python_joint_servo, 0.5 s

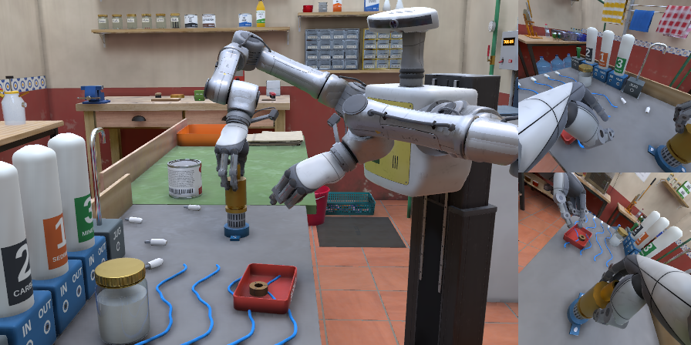R joints 111 55 -103 106 -83 34 -156, 556 -11 139, 1 0 -100, 63 78 0, 46, tips 13 20 134, 27 82 135, 7 82 135, -11 46 61. L joints 49 86 -36 139 -126 61 -62, 517 202 151, 31 -62 -72, -89 -45 0, 7, tips 16 -34 134, 17 -68 135, 7 -47 80, -11 -43 72. Torso joints 667. Base. Camera 900 1162 457, -32 -92 -23, -94 33 -1
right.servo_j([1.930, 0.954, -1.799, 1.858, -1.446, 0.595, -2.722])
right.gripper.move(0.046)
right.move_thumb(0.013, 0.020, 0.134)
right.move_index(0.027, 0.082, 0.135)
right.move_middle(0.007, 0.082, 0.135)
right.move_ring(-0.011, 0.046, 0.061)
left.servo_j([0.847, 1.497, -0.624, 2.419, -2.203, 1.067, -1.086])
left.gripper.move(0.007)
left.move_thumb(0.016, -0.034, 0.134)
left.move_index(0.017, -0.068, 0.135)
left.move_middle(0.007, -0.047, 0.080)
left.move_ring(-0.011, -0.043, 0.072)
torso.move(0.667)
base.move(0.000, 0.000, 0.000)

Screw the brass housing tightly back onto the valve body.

right.servo_j([2.120, 0.762, -1.853, 1.925, -1.783, 1.014, -1.514])
right.gripper.move(0.031)
right.move_thumb(0.018, 0.063, 0.119)
right.move_index(0.024, 0.060, 0.130)
right.move_middle(0.006, 0.061, 0.128)
left.servo_j([0.849, 1.500, -0.623, 2.417, -2.197, 1.066, -1.088])
left.move_index(0.017, -0.067, 0.135)
torso.move(0.665)
